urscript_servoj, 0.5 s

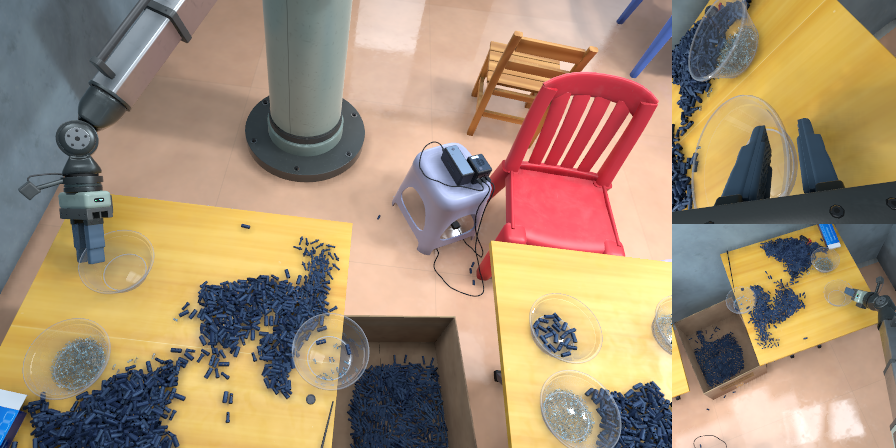R joints 25 71 165 159 50 -37 150, 920 -294 588, 76 16 -63, -23 -84 -49, 27. Camera 1285 160 1377, -54 0 -84, -10 99 7
servoj([0.4356, 1.2309, 0.165, 0.159, 0.8734, -0.6490, 2.6200])
rq_move(182)

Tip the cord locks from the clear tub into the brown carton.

servoj([0.4730, 1.2666, 0.141, 0.136, 0.8564, -0.6998, 2.6273])
rq_move(128)
